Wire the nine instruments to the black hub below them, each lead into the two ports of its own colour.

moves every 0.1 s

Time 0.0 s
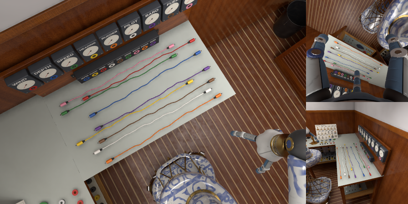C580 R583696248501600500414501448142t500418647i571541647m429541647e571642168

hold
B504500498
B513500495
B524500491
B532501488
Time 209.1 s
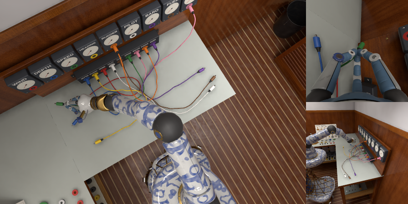C580 R400765296408539506487454588000t500493648i504504647m493505649e511686263

R527475504501518506500
R528474505501519505500t500511495i490493494m513492493
R528472505501519503500t500512494i489492493m514491492
R528471506501520502500t500513493i488492492m515490490
R526471507501520501500t500514492i486491490m517490489
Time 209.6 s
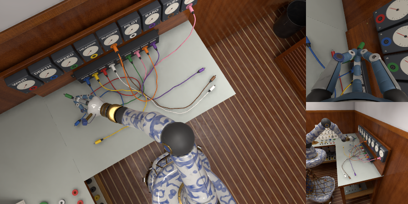C580 R415751299413532537519453586000t500494648i504504647m493505649e515668251

R524470510500520499500t500515492i485490490m518489488
R519470513499520498500t500515491i485490489
R514470517498520497500
R507473520497519496500
R502478521496519496500t500515492i486490490m517489489
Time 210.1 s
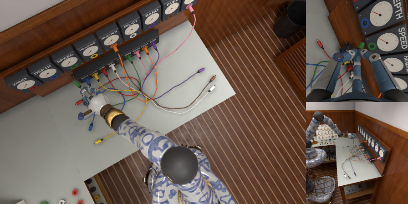C580 R425737307431537563545454576000t500493648i504503647m493505649e514655235

R497485519495518496500t500513494i488492492m515491491
R493491516495517497500t500512494i489492493m514491491
R491495512496513497500t500513493i488492492m515491490
R493498508498509498500t500514492i487491490m516490489
R495498505499505499500i487491491
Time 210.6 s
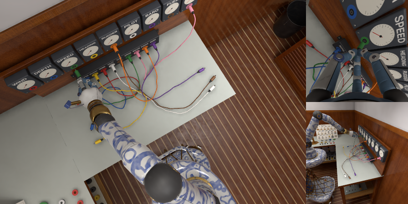C580 R423734314451546574560456567000t500494648i504504647m493505649e503656225

Rt500513494i488492492m515491491
Rt500509496i492494495m510493494
hold
hold
hold
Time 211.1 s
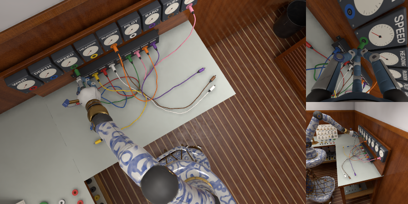C580 R422734315453546575561456566000t500494648i504504647m493505649e501656224

R499501501500501500500m511493494
hold
R498502501500501500500
R498501502
R498501503500501500500
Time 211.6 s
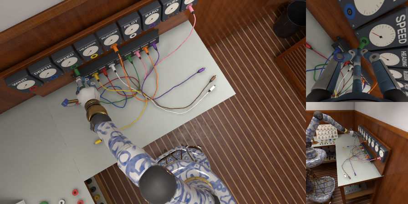C580 R422734315454546576562456565000t500494648i504504647m493505649e500657224

R499500503
R499499503
R499499503
R498500503
R498500503
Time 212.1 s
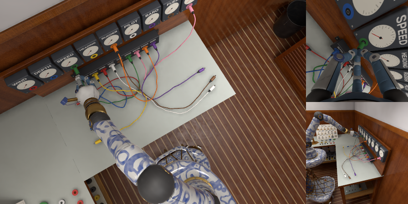C580 R421735317454546576562456565000t500494648i504504647m493505649e499658224

hold
Rt500510494i491493494m512492492
Rt500511494i489492493m514491492
Rt500513493i488492492m515490490
R500500502502500501500t500517490i483488487m520488486
R500502502507501503500t500525484i473483477m530482475
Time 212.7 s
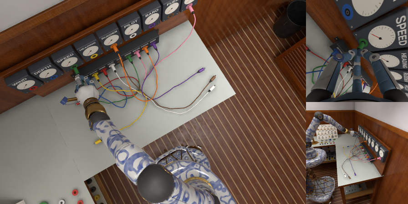C580 R421734317454544577563455564000t500494648i504503647m493505648e499658225

R500503502512502506500
R499503501516502509500t500521487i478486483m525485481
R498503502517501510500t500517491i483489488m520488486
R497503503517501509500t500515492i485490490m518489488
R497503504515501508500t500516491i484489488m519488487
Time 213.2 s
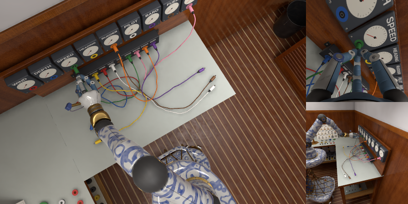C580 R421735318452516586571450549000t500494648i504504647m493505648e495664230

R497502505510501506500t500517491i483489488m520488487
R497502507t500518490i482488487m521487485
R497500508502500501500i481488486m522487484
R497500508t500519489i480487485m523486483
R496499508t500520488i479486484m524485482
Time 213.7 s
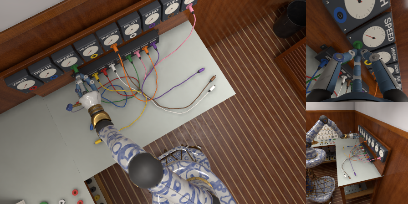C580 R420736319452509587573449545000t500494648i504504647m493505648e492668232

R496499510t500521488i478486483m525485482
R496499510t500522487i477485482m526484480
Rt500522486i476485481m527484479
Rt500523485i475484479m528483478
Rt500524485m528483477
Rt500525484i474483477m529483476
R497499507i473483477m530482475
R499499504t500524485i475484479m528483477
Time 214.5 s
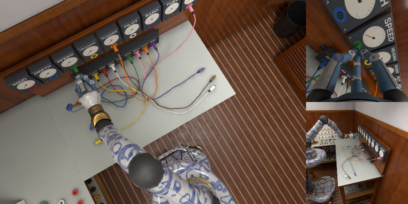C580 R420736319452509587573449545000t500494648i504504647m493504648e492668232

R500499501i474483477m529483476
R502499500t500524484
R502500500t500515490i483489486m520488484
R501500500t500495497i503500496m500499495
Rt500482499i517509500m486508499
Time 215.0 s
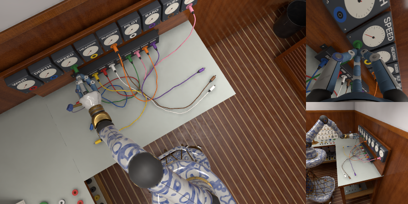C580 R421736319452508587574449545000t500493647i504503646m493504647e492667232

Rt500480499i520511500m484510499
Rt500483500i516509502m484509500
Rt500494500m493504500
Rt500500501
R501499499
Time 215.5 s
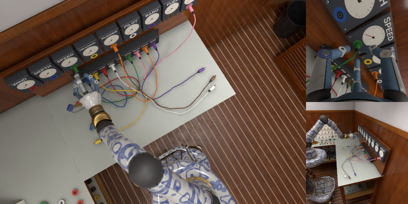C580 R421736318452508587574449545037t500473646i522513646m477513646e492667232

R502497497t500501500
R503494495
R504490490499500500500
R505486486498500499500
R502485483495500497500
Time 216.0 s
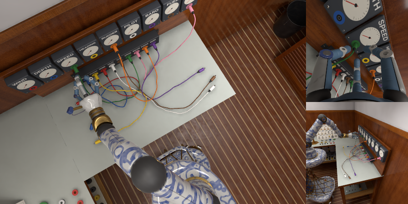C580 R422733315452509587573450546036t500474646i522513646m477513646e495663229

R498486483491500495500
R494494485487500493500
R491502487485499492500
R489511490483499491500
R490517492483499490500
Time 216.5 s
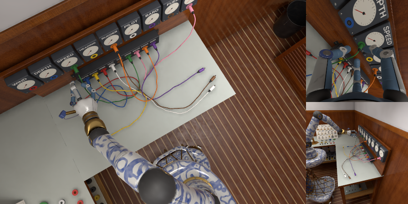C580 R419732307454534582567452557036t500474646i523513646m477513646e500656222

R490522491483499490500
R490524492483499490500
R489524492483499490500
R488525492483498490500
R489528491483498490500
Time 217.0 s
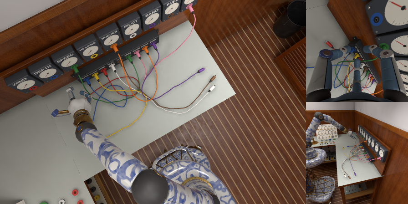C580 R413744302461564566558461572036t500474646i523513646m477513646e495660223

R489531491482499490500
R489532491482499489500
R490533493483498490500
R492535498483498490500
R494537502483498490500
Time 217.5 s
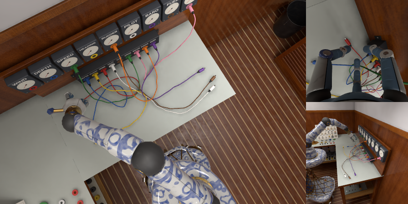C580 R408762298474587542550475583036t500474646i523513646m477513646e493674241

R496536505485498491500
R497532506487499492500
R499524505491499494500
R499516503494499496500
R500507501
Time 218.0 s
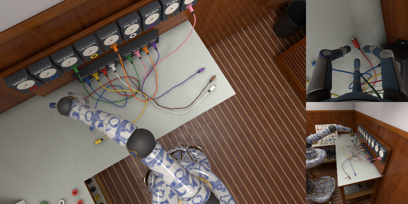C580 R408777300485596522546487588036t500474646i523513646m477513646e487694251

R500502500
hold
hold
R499503502
R498508503500501500500
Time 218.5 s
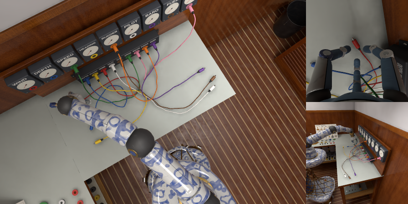C580 R407778301485596522546487588036t500474646i523513646m477513646e487696251

R496515504
R496518504
R498518503
R499514502
R500510501
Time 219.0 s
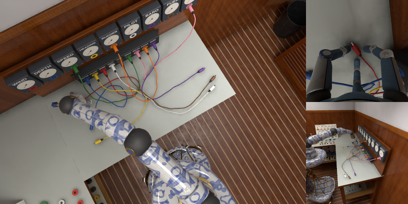C580 R406787302486597522547487587036t500474646i523513646m477513646e484703251

R500506500500500500500
R500503500
Rt500502500i498499500m502499500
Rt500504500i496498500m503498500
Rm503498500
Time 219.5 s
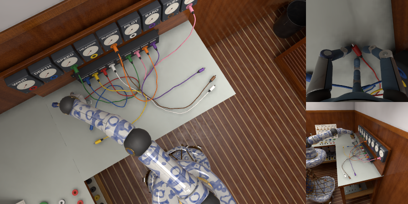C580 R406787302486597522547487588031t500477646i520512646m479512646e484704251

Rt500504500i496498500m503498500
Rt500503500i496498500m503498500
Rt500503500i496498500m503498500
Rt500503500i496498500m503498500
Rt500503500i496497500m503498500
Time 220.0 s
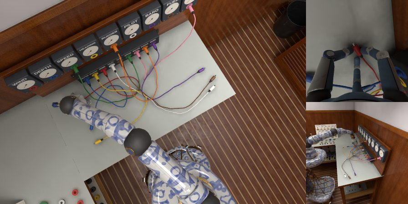C580 R406788302486597522547487587021t500482646i515509647m483510646e484704251

Rt500503501i501500500m503498500
Rt500503501i501500500m504498501
Rt500504500
Rt500499500m504498500
Rm505497500
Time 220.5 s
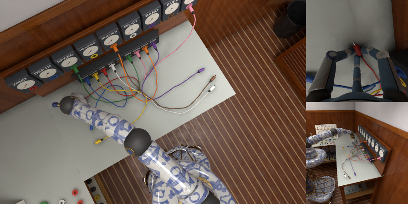C580 R406788302486597522547487587017t500485646i517510647m488507647e484704251

Rt500501500m501499500
Rt500505498i494496497m506497496
Rt500509496i488494494m510494493
Rt500510495i485492492m513493491
Rm512495494
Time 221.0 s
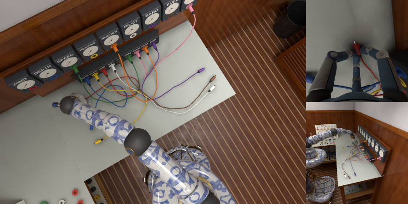C580 R406788302486597522547487587008t500490644i515508646m491503644e484704251

Rt500502499i490495495m507499497
Rt500501500m507500497
hold
R500500499m507501497
R499500496
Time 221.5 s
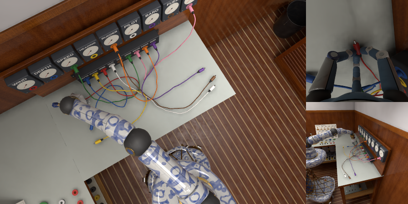C580 R406788302486597522547487587008t500490644i515508646m491503645e484704251

R497501491
R493501483500498500500t500499501i492496497m505503499
R490501476500495500500
R488501471500493500500i492495496
R487501470499493500500
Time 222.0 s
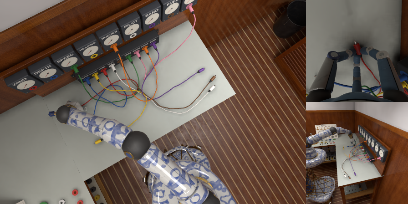C580 R402788293484596522542487590010t500489645i515509646m491505645e483700249

R485501472499493499500
R483501473500493499500
R482501475500493500500i493495497
R482501477499494500500
R485501482499495500500t500501499
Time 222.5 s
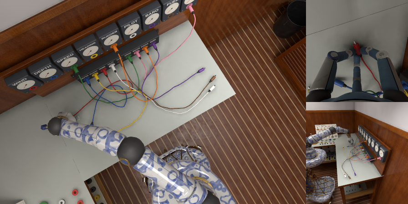C580 R393787279482597519530487594010t500489645i515509646m491505646e478701244

R488502486500496500500m506501498
R493501492
hold
hold
Rt500501499i494497497m505497497
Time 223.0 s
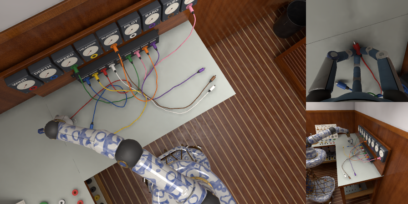C580 R390787277482596519528487595010t500489645i515508646m491506646e477703242

Rm504497497
Rt500499500i496498498m501499498
R500499499t500494501i501500500m496503500
R501496499t500491502i503502501m492506501
R501492500t500491502i504502501m492506502
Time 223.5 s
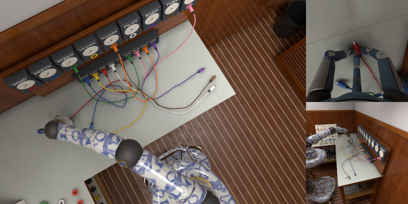C580 R391787276482597519528487595019t500482646i516509646m486508646e477702242

R501487501501498501500t500495501
R501484501502497503500i501501501m498501501
R503486501504494505500
R504490502506492507500t500503500i498499500m502499500
R505495503507489509500t500504499i495497498m506497498
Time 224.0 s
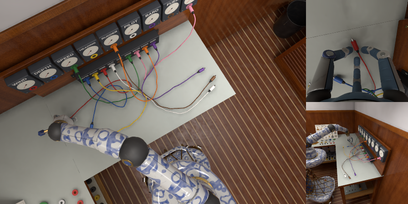C580 R391780277472593523520482596023t500481646i517510647m483510647e482693244

R506499503507487510500t500517492i479487487m522488487
R507501503507486511500t500501500i498499500m502499500
R507501503507486512500t500511495i487492492m513492492
R507501504506486512500t500494504i507505505m492505505
R506501503505486512500t500503499i495498498m505497498
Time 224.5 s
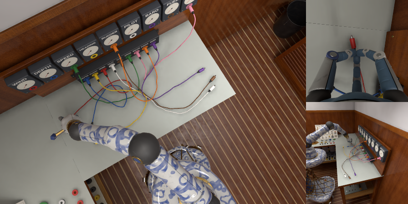C580 R394780279448582525501472596004t500488644i508504643m492504643e491683246

R506502504504486511500t500494504i507505505m493505505
R506502504504485511500t500496502
R506502505503484511500
R506502503502483510500m497502501e522511526
R506502504501483510500e533521539
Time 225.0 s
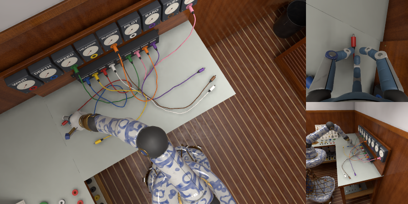C580 R396781280429569512480464591015t500484646i514508647m487508647e497682252

R506500506501483510500e530522535
R506500507500483509500e514515518
R506502505499482507500e500511506
R506502505499481505500e494511502
R506501506499480504500
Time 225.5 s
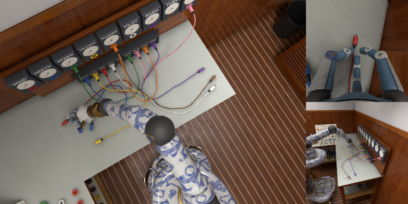C580 R399781283420559487458460581016t500484647i514508647m486508647e503690260

R506501506499480502500
R506501506500481502500
R505501505500483501500
R505501505500485501500
R503500503499489500500
